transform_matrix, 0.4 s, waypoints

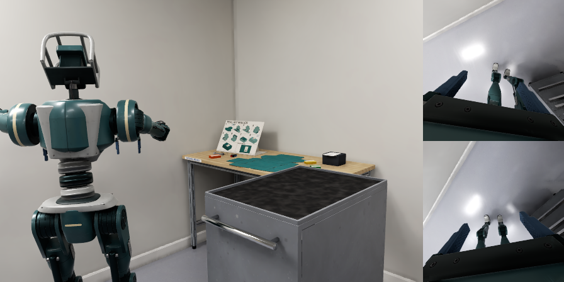R 545 -124 204, 0 0 -100, 0 -100 0, 110. L 368 208 217, 0 0 -100, 0 -100 0, 110. Base. Camera -1428 -438 533, 99 -8 -14, -9 -100 -3
right matrix: 1.000 0.000 0.001 0.545 0.000 -1.000 0.000 -0.124 0.001 0.000 -1.000 0.204; gripper: 0.110
left matrix: 1.000 0.002 0.003 0.368 0.002 -1.000 0.005 0.208 0.003 -0.005 -1.000 0.217; gripper: 0.110
base: 0.000 0.000 0.000

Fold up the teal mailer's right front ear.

right matrix: 1.000 0.000 0.000 0.546 0.000 -1.000 0.000 -0.124 0.000 0.000 -1.000 0.203
left matrix: 1.000 0.002 0.000 0.368 0.002 -1.000 0.012 0.208 0.000 -0.012 -1.000 0.217
base: 0.051 -0.021 -0.050
